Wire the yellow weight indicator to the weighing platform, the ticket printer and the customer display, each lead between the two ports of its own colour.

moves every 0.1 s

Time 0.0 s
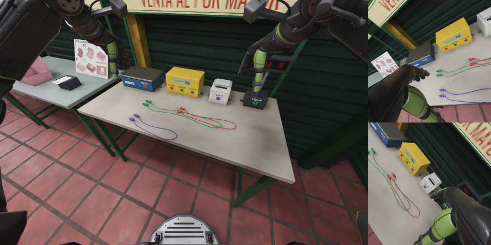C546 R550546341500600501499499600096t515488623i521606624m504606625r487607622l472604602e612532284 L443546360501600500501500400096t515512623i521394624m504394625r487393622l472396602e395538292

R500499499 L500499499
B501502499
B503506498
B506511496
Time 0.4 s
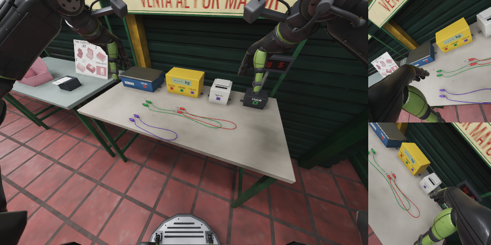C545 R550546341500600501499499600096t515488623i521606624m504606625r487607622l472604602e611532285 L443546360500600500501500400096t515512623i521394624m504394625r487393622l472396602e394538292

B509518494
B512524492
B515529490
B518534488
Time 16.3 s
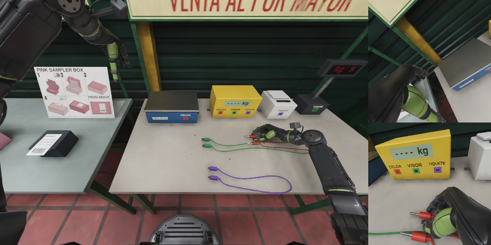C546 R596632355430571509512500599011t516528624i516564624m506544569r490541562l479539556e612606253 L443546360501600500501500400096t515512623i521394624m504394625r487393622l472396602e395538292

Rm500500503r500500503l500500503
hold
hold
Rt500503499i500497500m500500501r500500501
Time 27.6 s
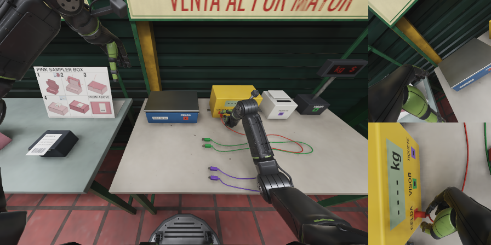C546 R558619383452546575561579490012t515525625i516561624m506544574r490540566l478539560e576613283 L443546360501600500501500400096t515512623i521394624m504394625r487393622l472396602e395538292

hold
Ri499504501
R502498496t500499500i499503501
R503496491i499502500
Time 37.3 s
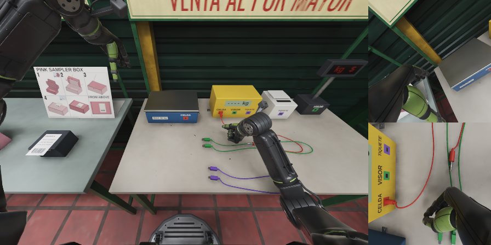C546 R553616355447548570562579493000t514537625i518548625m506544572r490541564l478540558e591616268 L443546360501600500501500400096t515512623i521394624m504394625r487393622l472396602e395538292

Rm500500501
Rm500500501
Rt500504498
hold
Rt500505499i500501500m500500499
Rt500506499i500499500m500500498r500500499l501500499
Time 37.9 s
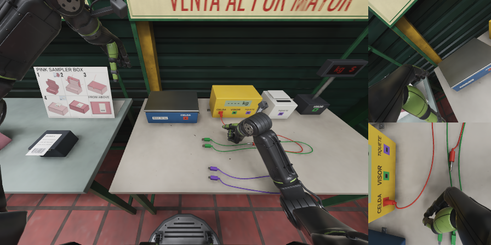C546 R553616355447548570562578493000t515537625i517548625m506544572r490541564l478540558e591616268 L443546360501600500501500400096t515512623i521394624m504394625r487393622l472396602e395538292

R503498499501500499500t500504499i500501500m500500499
R508497497502498497500t500498499i499508501m500500501r500500501l501500500
R517495494505494493500t500491500i498517502m500500503r500500502l500500502
R529492491509490488500t500488500i498516500m500500503
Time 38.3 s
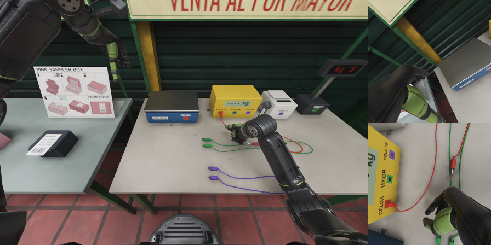C546 R558615354446548569568574501004t514533624i516560626m506544573r490541565l479540558e595616265 L443546360501600500501500400096t515512623i521394624m504394625r487393622l472396602e395538292

R538490489512487483500r500500502e539485469
R542490488513485481500t500496500l500499501e544479462
R541491488512482482500
R537494489511478484500
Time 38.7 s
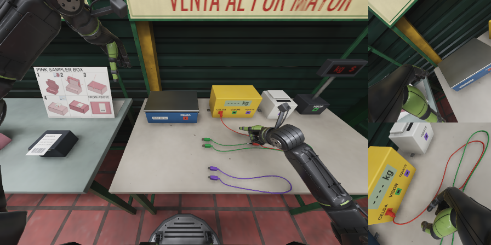C546 R575611349443551565581551531014t514527624i515567625m506544574r490541566l479539560e612607250 L443546360501600500501500400096t515512623i521394624m504394625r487393622l472396602e394538292

R531497492510475486500
R527500493509474488500
R525502494508473489500
R524502494508472490500t501501500
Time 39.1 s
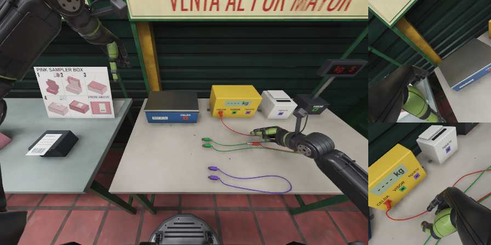C546 R585612346432555549572533562014t514527624i515567625m506544574r490541566l479539560e625592235 L443546360501600500501500400096t515512623i521394624m504394625r487393622l472396602e394538292

R523501495508472490500
R521500496507475490500
R519500496507477491500
R519500496507476491500e497508503
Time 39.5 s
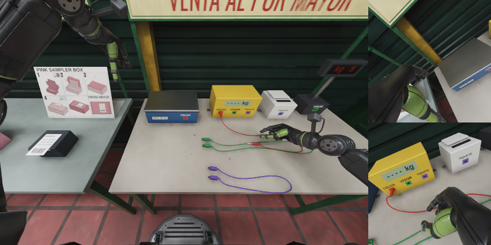C546 R596613344426562527544514589013t515528624i515567625m506544574r490541566l479539560e631578233 L443546360501600500501500400096t515512623i521394624m504394625r487393622l472396602e394538292

R518500495507475491500e491525507
R513504495507476492500e490526511
R508511496506480492500
R500518497504486494500
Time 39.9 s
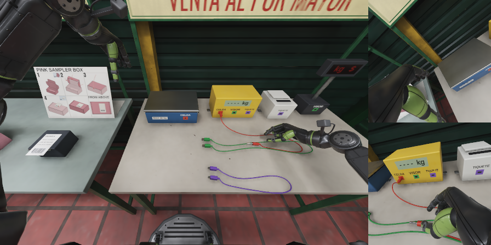C546 R601617342429569510515502599013t515528624i515567625m506544574r490541566l479539560e627587237 L443546360501600500501500400096t515512623i521394624m504394625r487393622l472396602e394538292

R494522498502492496500
R492520498501496498500
R493513498
R496506499
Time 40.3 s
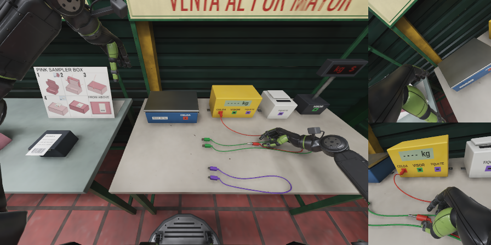C546 R599625341430571507510500599013t515528624i515567625m506544574r490541566l479539560e624592238 L443546360501600500501500400096t515512623i521394624m504394625r487393622l472396602e394538292

hold
hold
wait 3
R498498499
hold
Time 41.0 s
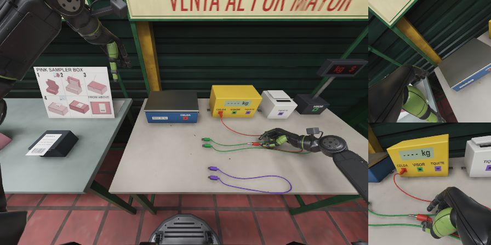C546 R599625342430571507510500599013t515528624i515567625m506544574r490541566l479539560e624592238 L443546360501600500501500400096t515512623i521394624m504394625r487393622l472396602e394538292

hold
hold
R495502501500502500500
R491505503500503500500
R490510503500503500500
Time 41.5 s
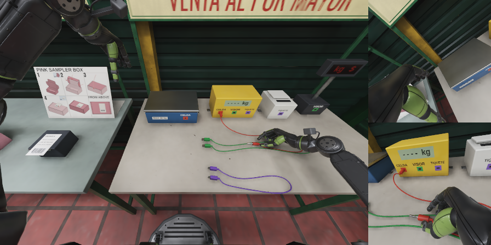C546 R597626342430571508512500599013t515528624i515567625m506544574r490541566l479539560e624593238 L443546360501600500501500400096t515512623i521394624m504394625r487393622l472396602e394538292

R492512503
R495511501
R498507500
R499503499
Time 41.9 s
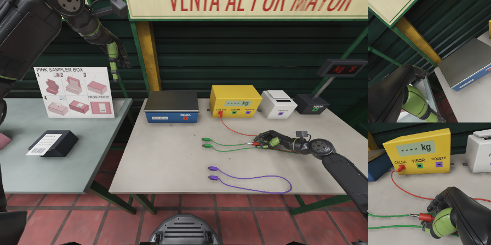C546 R595631344430571510514500599013t516528624i515567625m506544574r490541566l479539560e622596239 L443546360501600500501500400096t515512623i521394624m504394625r487393622l472396602e394538292

Rt499500500
Ri499499500
R499502498500500500500t498500500
Ri499498500
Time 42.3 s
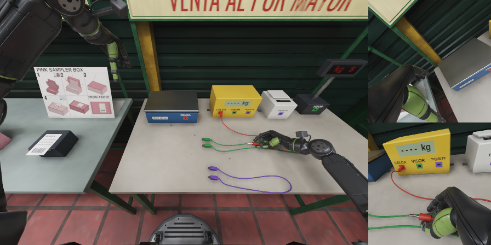C545 R595631344430571510514500599013t516527624i515566625m506544574r490541566l479539560e622596239 L443546360501600500501500400096t515512623i521394624m504394625r487393622l472396602e395538292

R499502498
Rt498505500i500495500
R499502498t499505500
Rt499505500i500494500
Rt500505500i501494500
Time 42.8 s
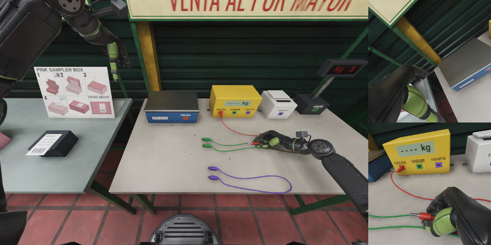C546 R595631344430571511514499599007t515531625i515563626m506544574r490541566l479539560e622596239 L443546360501600500501500400096t515512623i521394624m504394625r487393622l472396602e395538292

Rt500505500i501494500
Rt500505500i501493500
R499501498t500505499i501493498
Rt500512496i501486495m500500498r500500498l500501498
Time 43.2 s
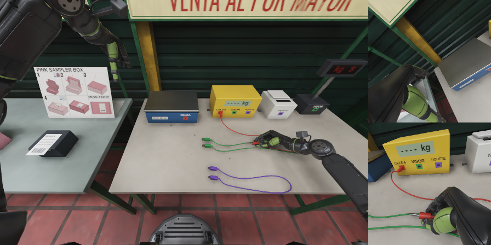C545 R595631344430571511514499599004t516533625i516560627m506544574r490541566l479539560e622596239 L443546360501600500501500400096t515512623i521394624m504394625r487393622l472396602e395538292

Rt501519494i503480493m500500497r500500497l501500497
Ri503480493m500500497l501501497
Rt501519494m500500497r500500497l501501497
Rm500500497r500500497
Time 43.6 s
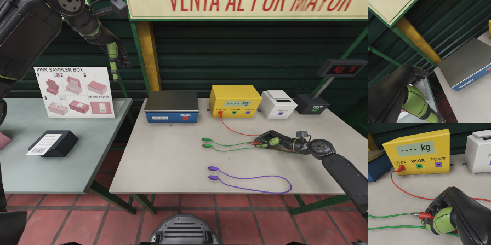C546 R595631344430571510514500599002t516534625i516559626m506544571r490541563l479540556e622596239 L443546360501600500501500400096t515512623i521394624m504394625r487393622l472396602e395538292

Rm500500497l500500498
Rm500500497r500500497l500500498
hold
Rm500500497r500500497l500501498
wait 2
Rt501518494i503481493m500500497r499501498l500501498
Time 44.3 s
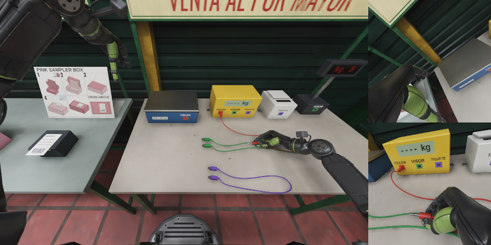C546 R595631344430571510514500599003t516534625i516559626m507544565r491540558l479541552e622596239 L443546360501600500501500400096t515512623i521394624m504394625r487393622l472396602e395538292

hold
hold
R499499499500500500500m500501499r500502499
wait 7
Rt501517494i503482493
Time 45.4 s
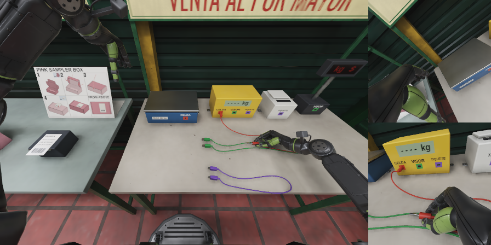C546 R595631344430571510514500599003t516534625i516559626m507545562r490543556l478542551e622596239 L443546360501600500501500400096t515512623i521394624m504394625r487393622l472396602e394538292

Rt500513496i502487496m500499503r500499502l500499501
Rt500505498i501496498m500499504r500499504l501499503
Rt499500499i499501499m500499510r500498508l501498505
Rt499500499i499501499m500499506r500499505
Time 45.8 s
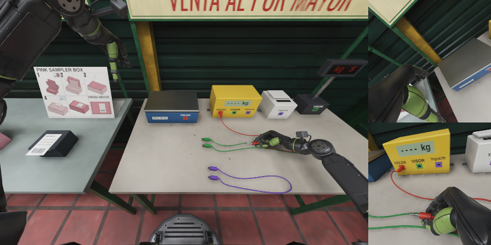C546 R595631344430571510514500599004t516533625i516560626m507544567r490541560l479540554e622596239 L443546360501600500501500400096t515512623i521394624m504394625r487393622l472396602e394538292

Rl500499503
Rm500500502r500500502
Rl500500502
Rm500500502r500500502
Rm499500502r500500502l500500502
Rl500500502
Rt500503499i500497499
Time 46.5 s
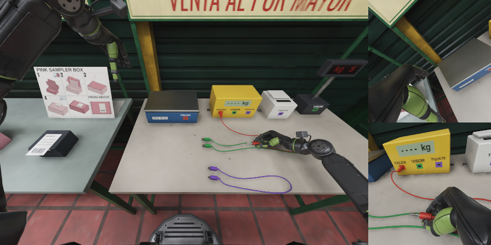C546 R595631344430571510514500599005t515532624i515561626m506543574r490541566l478539559e622596239 L443546360501600500501500400096t515512623i521394624m504394625r487393622l472396602e395538292

Rt500506498i501493498m500500498r500500499l501500499
Rt500505499i501495499m500500497r500500497l501500497
hold
Rm500500497r500500497l500500498
Rt500505499i500495499m500500497r500500497l500501498
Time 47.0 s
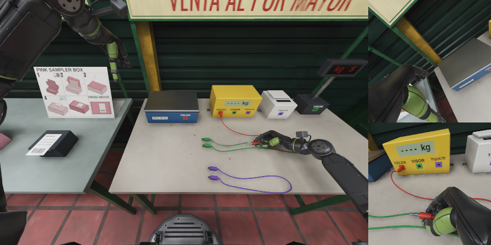C546 R595631344430571510514500599004t515533624i516560626m506544570r490541562l479539556e622596239 L443546360501600500501500400096t515512623i521394624m504394625r487393622l472396602e394538292

hold
R499498499
R499495499
R499491498t500506498i501494498m500500499r500501499
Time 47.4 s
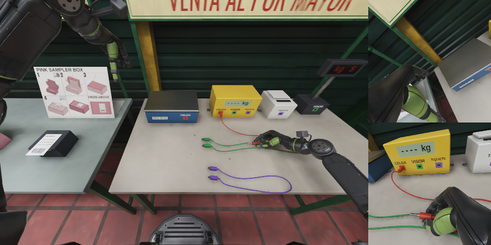C546 R595630343430571510514500599004t515533624i515560626m506544569r490541561l479540555e622596239 L443546360501600500501500400096t515512623i521394624m504394625r487393622l472396602e394538292

R498484499499502500500
R496480500498504502500
R491479502495509504500
R485483503493514507500
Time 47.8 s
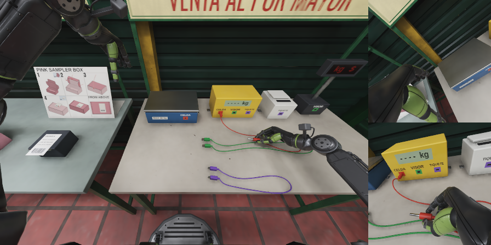C546 R592623344428568513524506597004t515533624i516559625m506544568r490541560l479540555e625591238 L443546360501600500501500400096t515512623i521394624m504394625r487393622l472396602e394538292

R480489504491518509500
R477494504490522511500
R475495505489524512500
R474496505488525512500t501507499m500500499
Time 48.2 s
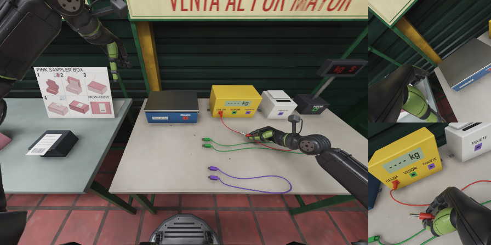C546 R582620347424559527549526583004t515533624i516559626m506544568r490541560l479540555e627587238 L443546360501600500501500400096t515512623i521394624m504394625r487393622l472396602e394538292

R474496505488525512500
R475496505489525513500t501508498i501493498l500500499
R475495506489525513500t501509498i501492498m500501498r499501498l500500498
R473496506488525512500t501507498i501493498l500501498
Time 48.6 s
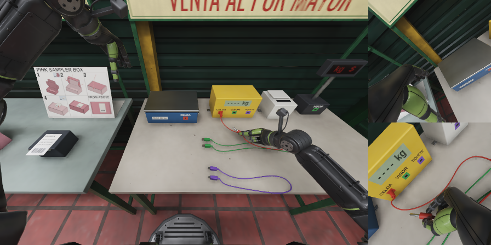C546 R572619350426550545567550555004t515534625i516560626m506544566r490542559l479540553e620598244 L443546360501600500501500400096t515512623i521394624m504394625r487393622l472396602e395538292

R473495506488525512500t501506498m500500499l500500499
R474495505488524512500
R473495505488524512500t501508498i501492498
R473496505489524512500t501507498i501494498r500499501l501500501
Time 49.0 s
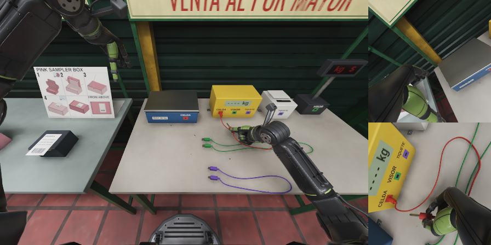C546 R561617353436547561570569519004t515533624i516559626m506544566r490542558l478541553e608609256 L443546360501600500501500400096t515512623i521394624m504394625r487393622l472396602e395538292

R476496504490522511500t501508498i501493498
R480496504491518509500t501507498i501494498
R486497503494513506500t501506499
R491498501496508504500m500500501
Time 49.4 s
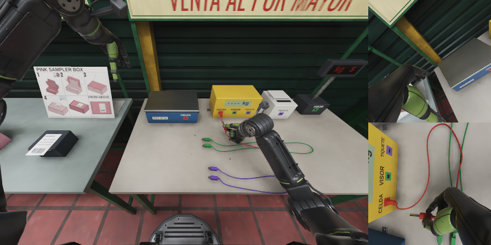C546 R554616355446548570562578495004t515533625i516559626m506544566r490541559l479541554e596614267 L443546360501600500501500400096t515512623i521394624m504394625r487393622l472396602e395538292

hold
hold
R501499499500500500500
hold
B500501500
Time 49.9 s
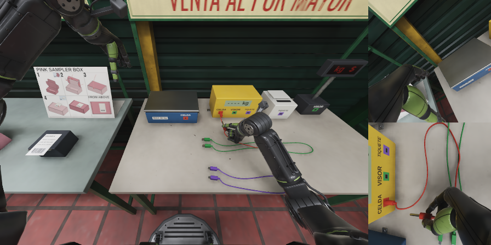C546 R553616355447548570561579493004t515533625i516560626m506544567r490541559l479541554e594614268 L443546360501600500501500400096t515512623i521394624m504394625r487393622l472396602e395538292

B500508500
B501520500
B502533500
B503544500
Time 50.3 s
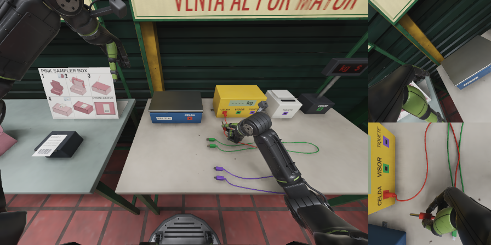C546 R552616355447548570561579493004t515533625i516560626m506544567r490541559l479541554e594614268 L442546360500600500501500400096t515512623i521394624m504394625r487393622l472396602e395538292

B504553500
B504557500
B503558500
B503555500
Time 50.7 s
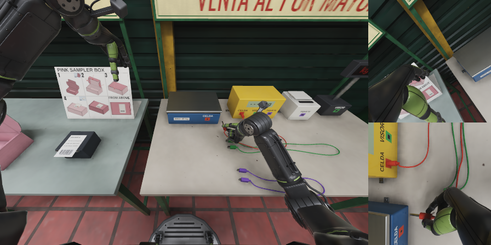C546 R553616355447548570561579493004t515533625i516560626m506544567r490541559l479541554e598614268 L443546360501600500501500400096t515512623i521394624m504394625r487393622l472396602e398538292

B503549500
B503540500
B502530500
B501516500
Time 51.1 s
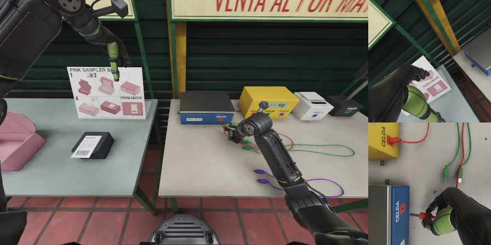C546 R554616355447548570562578493004t515533625i516560626m506544567r490541559l479541554e597614268 L444547360501600500501500400096t515512623i521394624m504394625r487393622l472396602e398538292

hold
hold
hold
hold
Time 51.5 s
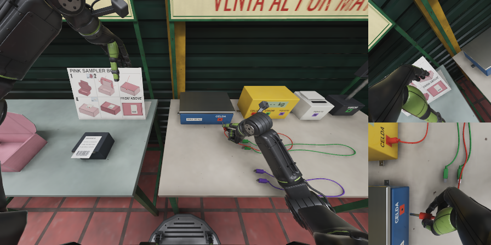C546 R553616355447548570561579493004t515533625i516560626m506544567r490541559l479541554e593614268 L444546360500600500501500400096t515512623i521394624m504394625r487393622l472396602e394538292

hold
hold
hold
hold
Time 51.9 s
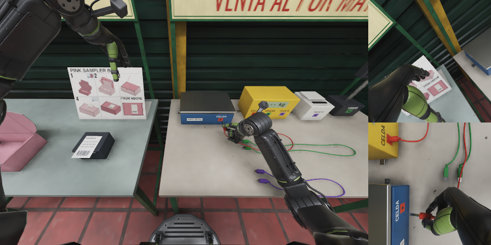C546 R553616355447548570561579493004t515533625i516560626m506544567r490541559l479541554e594614268 L443546360501600500501500400096t515512623i521394624m504394625r487393622l472396602e395538292

hold
R500499499
R500501501
R500505506501501500500
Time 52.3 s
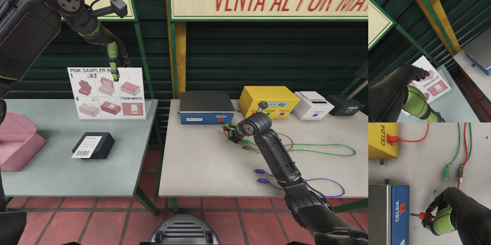C546 R553617356447548570561579493004t515533625i516560626m506544567r490541559l479541554e594614268 L443546360501600500501500400096t515512623i521394624m504394625r487393622l472396602e395538292

R501511512
R502515518502502500500
R502513518
R501507512t501507498
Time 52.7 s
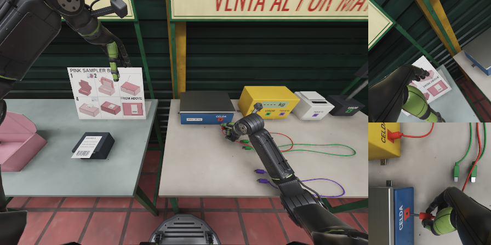C546 R554622363449546572561579493004t515533625i516560626m506544567r490541559l479541554e592615269 L443546360501600500501500400096t515512623i521394624m504394625r487393622l472396602e395538292

R500501506501500500500
R500499502
hold
Rr500500501
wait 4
R501499499
hold
hold
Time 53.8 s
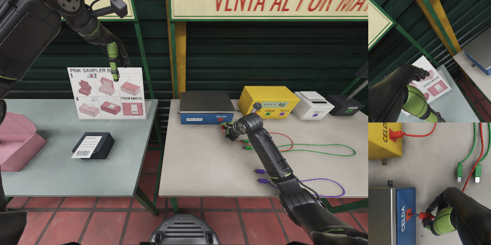C546 R554623364449546572561579493004t515533625i516560626m506544567r490541560l479541554e591615270 L443546360501600500501500400096t515512623i521394624m504394625r487393622l472396602e395538292

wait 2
R499499501501501500500
R499499504
R499499506
hold
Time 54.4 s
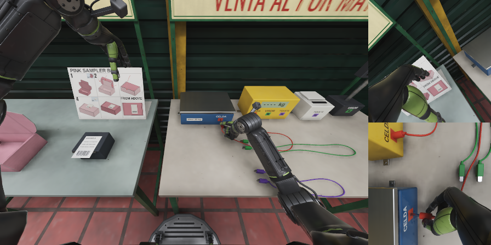C546 R554623366449545573561579493004t515533625i516560626m506544567r490541560l479541554e590615271 L443546360501600500501500400096t515512623i521394624m504394625r487393622l472396602e395538292

hold
hold
hold
hold
R500499501t501510497i502490497
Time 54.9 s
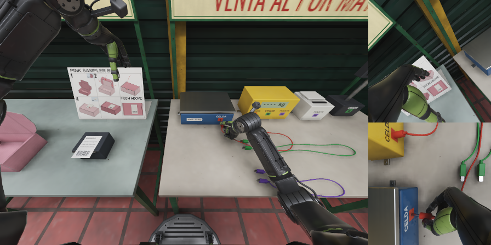C546 R554623366449545573561579494004t515533625i516560626m506544567r490541560l479541554e590615271 L443546360501600500501500400096t515512623i521394624m504394625r487393622l472396602e395538292

R500499504499500500500t501515495i502485495m500500499r500501498l500500499
R500498506m500500497l500501498
R500498506r500501497
R500499505t503516495i503483494m500500497l500501498
